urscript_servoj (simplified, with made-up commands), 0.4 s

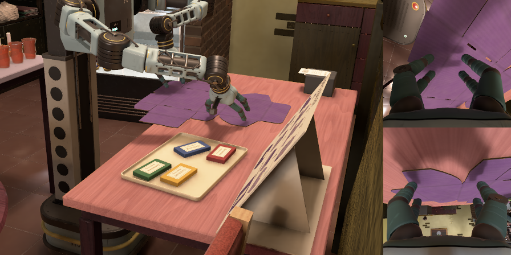R joints 74 34 -81 57 119 -70 -163, 598 -134 822, 1 65 -76, -100 6 4, 108, tips 19 -62 131, 19 62 131, -19 62 131, -19 -62 131. L joints 88 29 -101 134 68 -89 -40, 318 59 822, 22 5 -97, 81 54 21, 49, tips 19 34 131, 19 -31 131, -19 -32 131, -19 32 131. Torso joints 609. Base. Camera 1004 -1540 1366, -33 86 -39, 93 37 3
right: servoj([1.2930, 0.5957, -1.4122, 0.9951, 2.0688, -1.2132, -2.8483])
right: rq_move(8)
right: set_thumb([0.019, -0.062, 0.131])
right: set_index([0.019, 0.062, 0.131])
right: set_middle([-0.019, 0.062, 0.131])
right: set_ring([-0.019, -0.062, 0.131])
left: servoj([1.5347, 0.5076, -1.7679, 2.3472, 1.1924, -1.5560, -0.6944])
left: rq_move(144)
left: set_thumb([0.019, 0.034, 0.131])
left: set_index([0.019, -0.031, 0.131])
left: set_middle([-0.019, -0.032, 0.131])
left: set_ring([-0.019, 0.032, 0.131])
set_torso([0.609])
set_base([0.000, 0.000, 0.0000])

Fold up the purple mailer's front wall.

right: servoj([1.2349, 0.5226, -1.3815, 0.8560, 2.0830, -1.2329, -3.0222])
right: set_thumb([0.019, -0.063, 0.131])
right: set_index([0.019, 0.063, 0.131])
left: servoj([1.5534, 0.2315, -1.8248, 2.3481, 1.1336, -1.5675, -0.9307])
left: rq_move(128)
left: set_thumb([0.019, 0.036, 0.131])
left: set_index([0.019, -0.036, 0.131])
left: set_middle([-0.019, -0.036, 0.131])
left: set_ring([-0.019, 0.036, 0.131])
